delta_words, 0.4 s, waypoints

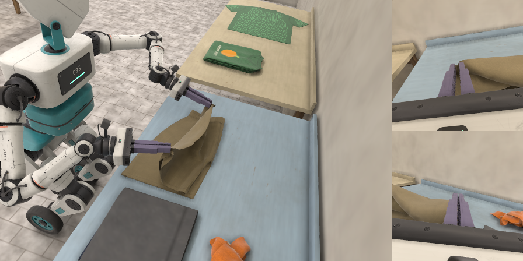R -10 692 678, 100 0 8, 8 0 -100, 3. L 149 749 1031, 92 28 -28, -29 0 -96, 10. Base. Camera 1668, 8 66 74, 99 -12 0

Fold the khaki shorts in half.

R right 44 up 47 near 11 tipleft 1 close 3 L right 21 up 22 near 8 tipaway 0 close 4 B500500500
